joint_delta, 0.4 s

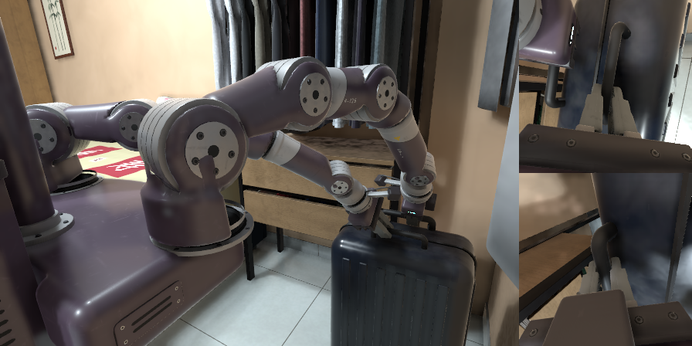R joints 21 73 8 57 61 18 14, 681 -357 571, 59 7 -81, -81 1 -59, 17. L joints -47 89 4 28 -23 19 148, 570 -309 573, 54 -39 -75, -81 1 -59, 14. Torso joints 470. Camera -173 -454 955, 78 56 -29, 57 -82 -6

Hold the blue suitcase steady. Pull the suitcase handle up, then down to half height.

R500480494520482503517483 L500496503501496499503486
